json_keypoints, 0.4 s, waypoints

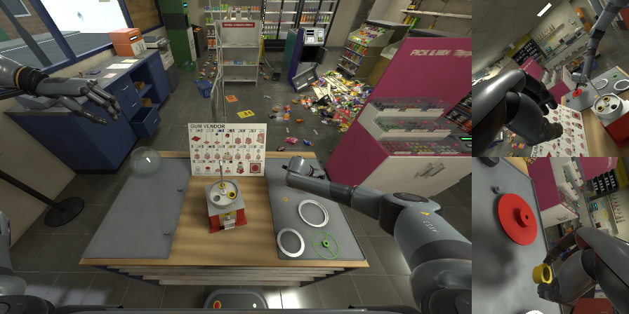R 579 -401 68, -32 -33 -89, 58 -81 9, 15, tips 16 23 123, 25 66 124, 6 45 63, -14 43 56. L 522 363 499, 8 -40 -91, -19 89 -41, 23, tips 17 -27 124, 25 -66 124, 6 -67 124, -13 -40 66. Base. Head 0 46. Camera 131 0 742, 70 0 -72, 0 -100 0
{"right": {"points": [617.4, -362.3, 174.6, 568.4, -387.1, 66.4, 588.9, -415.9, 69.5], "thumb": [16.2, 23.4, 122.9], "index": [25.2, 66.0, 124.4], "middle": [5.6, 44.8, 63.2], "ring": [-13.5, 42.7, 56.4]}, "left": {"points": [512.1, 410.6, 608.4, 517.8, 382.0, 490.0, 525.8, 343.5, 507.5], "thumb": [16.9, -27.1, 123.9], "index": [25.3, -66.2, 124.4], "middle": [5.6, -66.9, 124.4], "ring": [-13.1, -40.3, 66.5]}, "base": [0.0, 0.0, 0.000], "head": [0.000, 0.802]}

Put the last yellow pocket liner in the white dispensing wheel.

{"right": {"points": [513.9, -254.1, 202.3, 470.7, -297.8, 98.7, 487.7, -309.3, 98.5], "thumb": [17.8, 32.6, 121.2], "index": [24.3, 57.5, 122.1], "middle": [5.6, 44.9, 63.2], "ring": [-13.4, 42.7, 56.3]}, "left": {"points": [511.8, 410.7, 608.5, 517.5, 382.4, 490.0, 525.6, 343.3, 507.8], "index": [25.6, -66.5, 124.3], "ring": [-13.3, -40.3, 66.0]}}
